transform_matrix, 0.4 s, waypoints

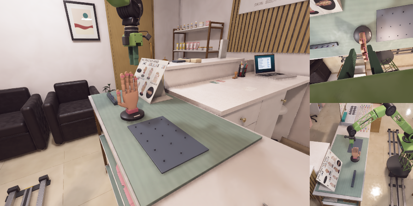R 925 259 281, 0 0 -100, -10 -99 0, 31. Base. Camera 525 -340 362, 61 70 -37, 74 -67 -3
matrix: 0.995 -0.100 -0.002 0.925 -0.100 -0.995 -0.002 0.259 -0.001 0.002 -1.000 0.281; gripper: 0.031
base: 0.000 0.000 0.000

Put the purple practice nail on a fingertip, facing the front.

matrix: 0.995 -0.099 -0.002 0.926 -0.099 -0.995 -0.002 0.260 -0.002 0.003 -1.000 0.282
base: 0.002 0.006 0.094
